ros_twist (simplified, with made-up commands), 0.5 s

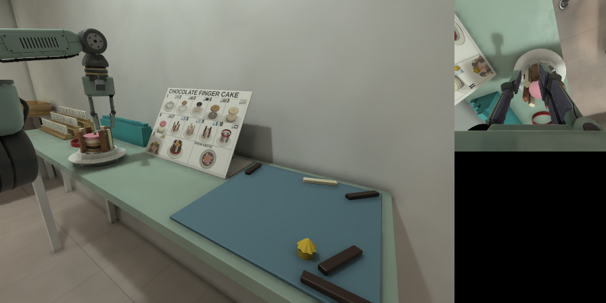R 621 218 156, 2 3 -100, -80 60 0, 34. Base. Camera 97 -418 295, 89 32 -32, 35 -94 2

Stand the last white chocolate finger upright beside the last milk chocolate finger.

twist: {linear: {x: 0.001, y: -0.265, z: -0.001}, angular: {x: 0.07, y: 0.00, z: 1.45}}
gripper: {position: 0.034}
cmd_vel: {linear: {x: 0.000, y: 0.000}, angular: {z: 0.000}}
